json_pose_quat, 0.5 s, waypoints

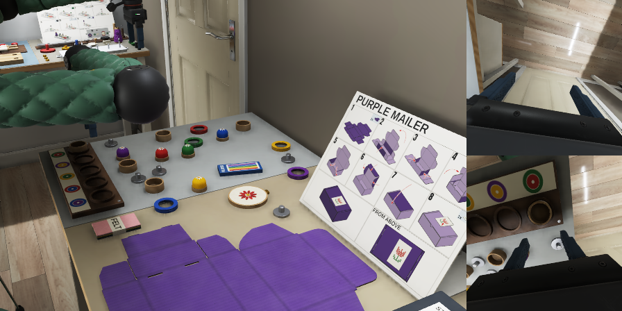R 543 30 77, 0 0 -100, 0 100 0, 63. L 810 416 232, 0 0 -100, 0 100 0, 110. Base. Camera 321 -1417 647, 39 81 -43, 90 -44 -1
{"right": {"position": [0.543, 0.030, 0.077], "rotation": [0.001, -0.001, 1.000, 0.000], "gripper": 0.063}, "left": {"position": [0.810, 0.416, 0.232], "rotation": [0.001, 0.000, -1.000, 0.000], "gripper": 0.110}, "base": [0.000, 0.000, 0.000]}

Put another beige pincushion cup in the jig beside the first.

{"right": {"position": [0.744, 0.026, 0.076], "rotation": [0.001, 0.000, 1.000, 0.001]}}
